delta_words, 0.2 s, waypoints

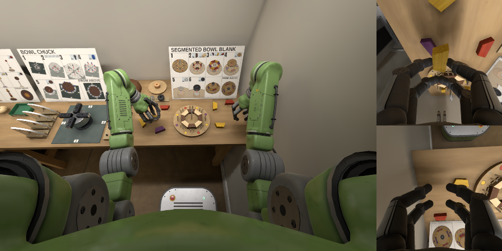R 264 574 384, 0 100 0, -100 0 0, 25, tips 18 -20 147, 18 21 146, -18 20 147, -18 -20 147. L -170 606 399, 40 91 -4, 10 0 100, 20, tips 18 18 146, 18 -18 146, -18 -6 142, -18 6 142. Base. Head 0 60. Camera 710, 0 87 50, 100 0 0

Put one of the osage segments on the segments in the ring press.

R away 1 open 1t500499500i500499500m500500500r500500499 L right 48 up 10 away 38 cw 10 close 15t500483493i500523490m500510496r500490496 B500500500
